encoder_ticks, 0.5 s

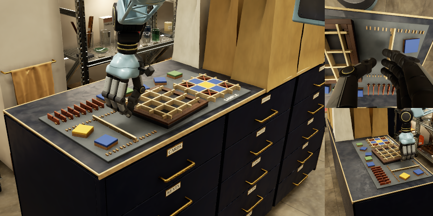R joints -69 93 -65 102 102 67 -124, 642 259 83, 1 5 -100, 4 100 5, 12, tips 0 -19 176, 30 17 178, 0 17 178, -30 17 178. Torso joints 862. Base. Camera -117 997 574, 58 -70 -42, -76 -65 2
1261,3110,1312,3204,3205,2814,637,12,0,-19,176,30,17,178,0,17,178,-30,17,178,862,0,0,2048

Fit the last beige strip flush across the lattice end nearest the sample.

1249,3119,1336,3161,3218,2792,685,13,0,-19,176,30,17,178,0,17,178,-30,18,178,863,0,0,2048
